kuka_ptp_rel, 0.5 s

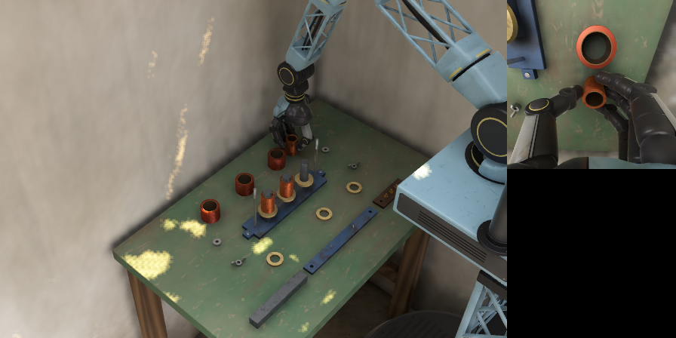R joints 4 61 3 99 -6 20 -1, 714 -21 850, 0 0 -100, 100 7 0, 37, tips 0 -26 176, 30 15 175, 0 34 180, -30 15 175. Torso joints 699. Camera -344 1143 2269, 52 -49 -70, -69 -72 -1

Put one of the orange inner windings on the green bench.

PTP_REL {A1 -1.98, A2 -6.01, A3 0.09, A4 3.55, A5 0.73, A6 2.44, A7 1.50}
GRIP(54.1)
SET_thumb({thumb_x 0.0, thumb_y -11.8, thumb_z 0.4})
SET_index({index_x 0.0, index_y 17.7, index_z 1.5})
SET_middle({middle_x 0.0, middle_y 8.8, middle_z -0.8})
SET_ring({ring_x 0.0, ring_y 15.9, ring_z 1.6})
